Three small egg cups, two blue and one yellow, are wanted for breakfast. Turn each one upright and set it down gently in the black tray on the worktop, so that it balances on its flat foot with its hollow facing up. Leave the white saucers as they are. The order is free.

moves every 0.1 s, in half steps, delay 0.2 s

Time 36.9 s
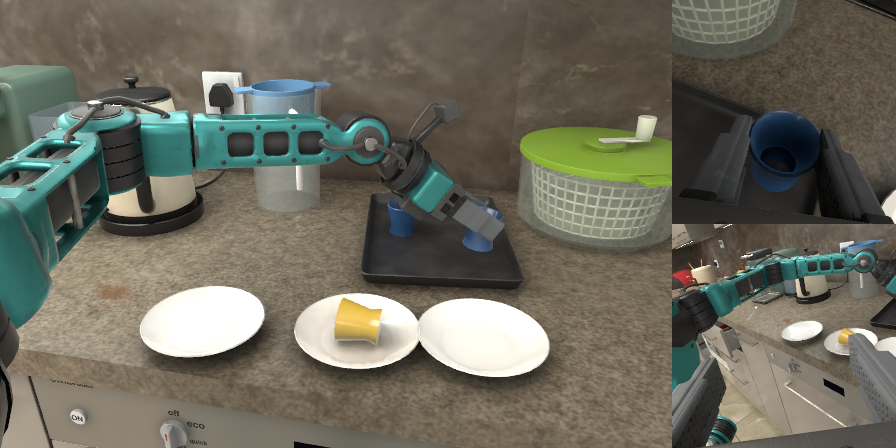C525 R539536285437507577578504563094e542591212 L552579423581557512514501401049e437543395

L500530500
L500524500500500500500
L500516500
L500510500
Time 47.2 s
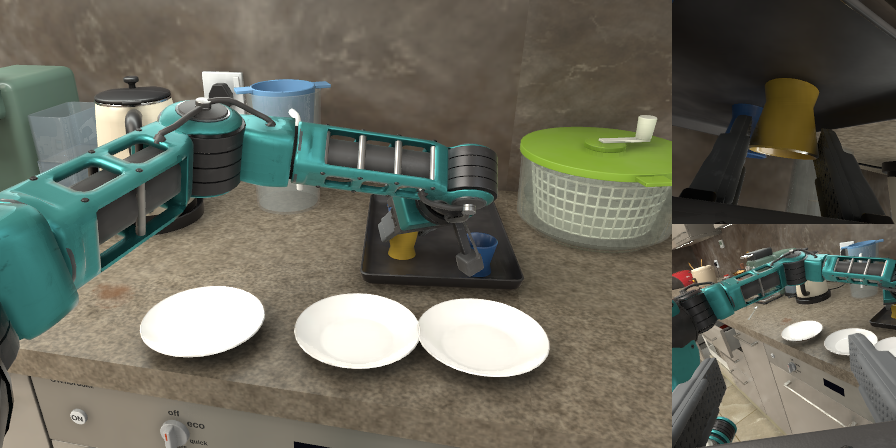C525 R539536285437507577578505563094e542591212 L524589438476564573405500468049e465541389

L500506500500500500512
hold
hold
hold
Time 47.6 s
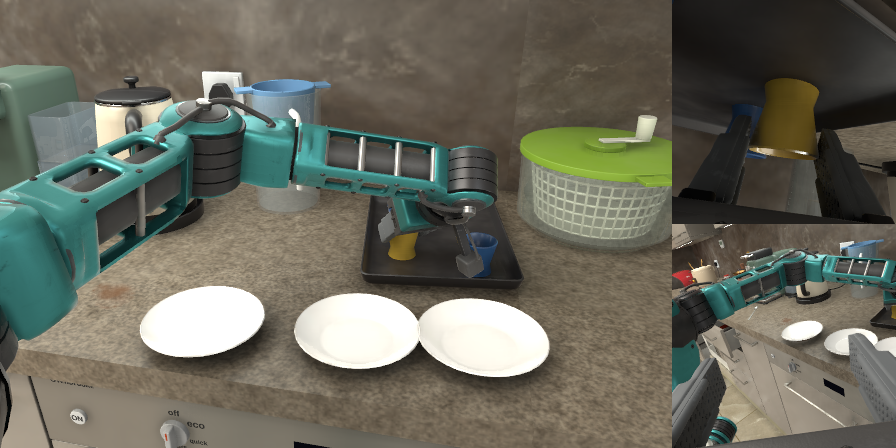C525 R539536285437507577578504563094e542591212 L524589438476564573405500468054e465541389

L500496497
L502484494
L503470490
L504450480
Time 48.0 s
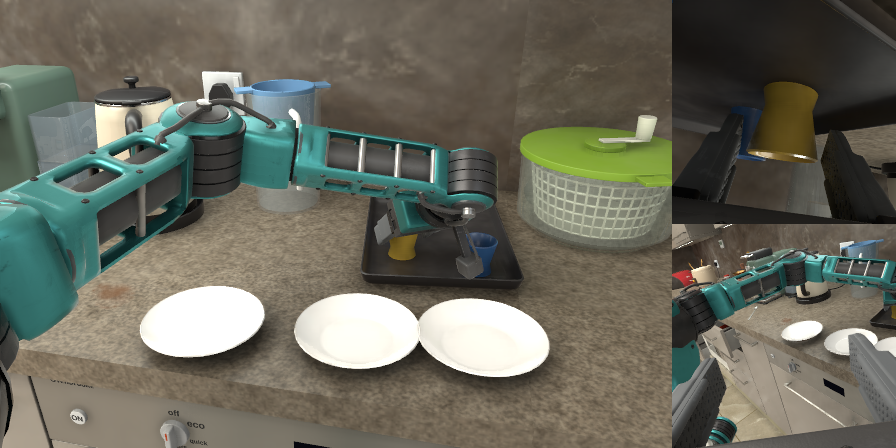C525 R539536285437507577578505563094e542591212 L524589438476564573405500468061e465541389

L503432471
L494422464
L483420458
L476432457
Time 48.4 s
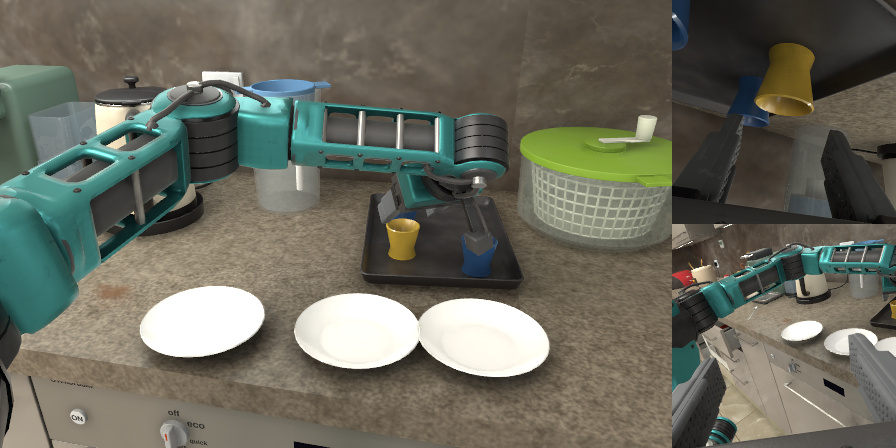C525 R539536285437507577578505563094e542591212 L524576433476564573405500468061e465537389

L475446461e479466501
L479464472e483468499
L486480483e488480498
L495494493
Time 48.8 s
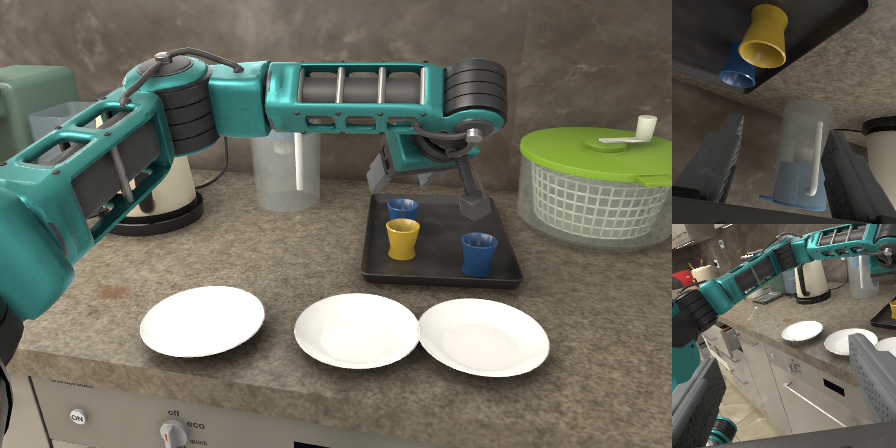C525 R539536285437507577578504563094e542591212 L519562424476564573405500468061e460530389

L498498499
L500500500
hold
hold
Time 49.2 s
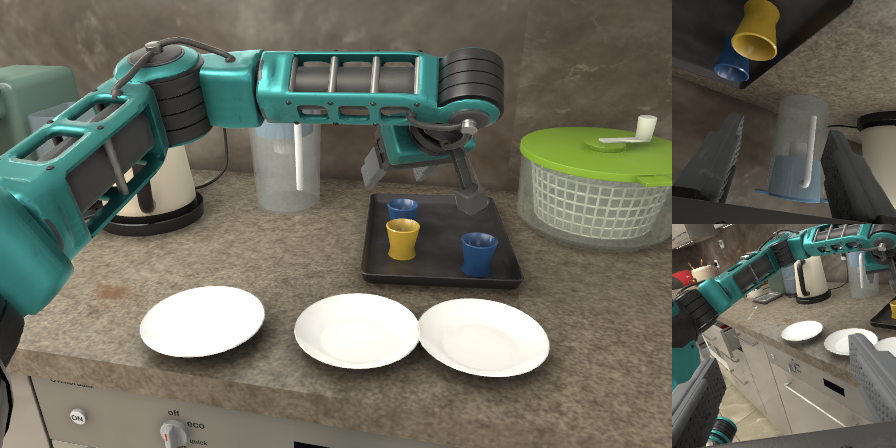C525 R539536285437507577578505563094e542591212 L518561422476564573405500468061e458527389

hold
hold
hold
hold
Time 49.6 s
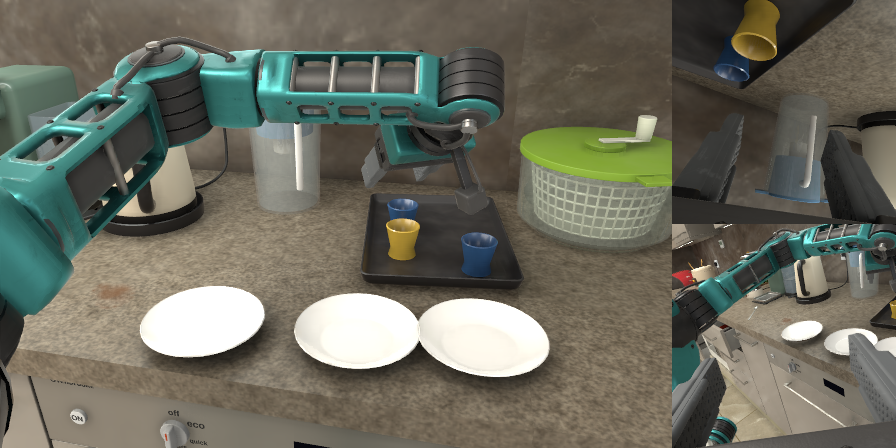C525 R539536285437507577578504563094e542591212 L518561422476564573405500468061e458527389

hold
hold
hold
hold
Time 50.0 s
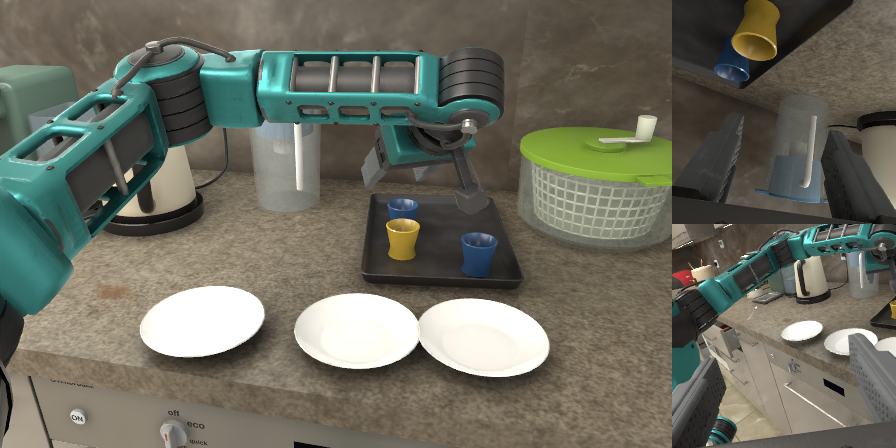C525 R539536285437507577578504563094e542591212 L518561422476564573405500468061e458527389

done
